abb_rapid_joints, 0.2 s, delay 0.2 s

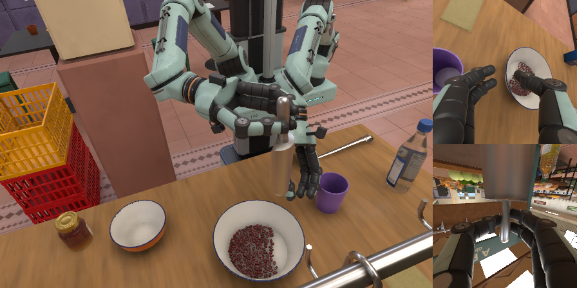R joints 28 24 3 76 -82 -65 -2, 789 -411 393, 83 55 -4, -55 83 1, 10, tips 0 -16 175, 15 15 178, -15 17 177. L joints -51 68 -18 53 -32 40 158, 747 -323 123, 64 -27 -72, 18 -86 48, 35, tips 0 30 176, 15 -28 178, -15 -28 178. Torso joints 391. Camera 1137 -629 683, -74 21 -64, 33 94 -9
T_ROB_R: MoveAbsJ [27.7,23.8,2.6,76.3,-82.2,-64.8,-2.5], vmax, fine, tool0;
T_ROB_R: g_MoveTo 9.8;
T_ROB_R: Set_thumb [0.0,-16.1,175.0];
T_ROB_R: Set_index [15.2,15.2,177.6];
T_ROB_R: Set_middle [-15.2,17.1,177.1];
T_ROB_L: MoveAbsJ [-51.4,68.3,-17.7,52.9,-32.1,39.5,157.8], vmax, fine, tool0;
T_ROB_L: g_MoveTo 35.4;
T_ROB_L: Set_thumb [0.0,29.8,176.5];
T_ROB_L: Set_index [15.2,-28.1,177.8];
T_ROB_L: Set_middle [-15.2,-28.1,177.8];
Set_torso [390.9];

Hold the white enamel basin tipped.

T_ROB_R: MoveAbsJ [30.8,27.9,4.7,70.3,-80.7,-73.4,1.0], vmax, fine, tool0;
T_ROB_R: g_MoveTo 0.0;
T_ROB_R: Set_thumb [0.0,9.0,162.9];
T_ROB_R: Set_index [15.2,-8.4,166.7];
T_ROB_R: Set_middle [-15.2,-4.3,167.7];
T_ROB_L: MoveAbsJ [-51.8,70.7,-19.1,51.1,-32.1,37.6,160.5], vmax, fine, tool0;
T_ROB_L: g_MoveTo 35.6;
T_ROB_L: Set_thumb [0.0,30.0,176.5];
T_ROB_L: Set_index [15.2,-28.4,177.9];
T_ROB_L: Set_middle [-15.2,-28.4,177.9];
